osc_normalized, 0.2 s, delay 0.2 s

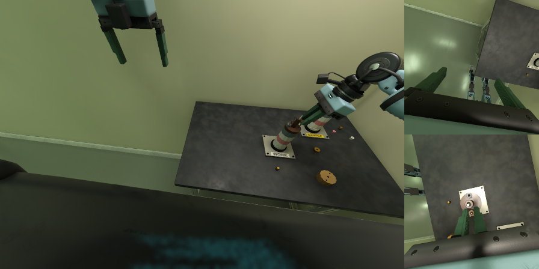R 528 -325 191, 0 34 -94, 100 0 0, 12. L 484 217 395, 0 0 -100, 0 -100 0, 110. Base. Camera 127 10 554, 61 8 -79, 13 -99 0

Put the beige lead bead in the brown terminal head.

[-0.001, -0.001, -0.055, 0.000, 0.000, 0.000, 0.60, 0.000, 0.000, 0.000, 0.000, 0.000, 0.000, -1.00, 0.000, 0.000, 0.000]
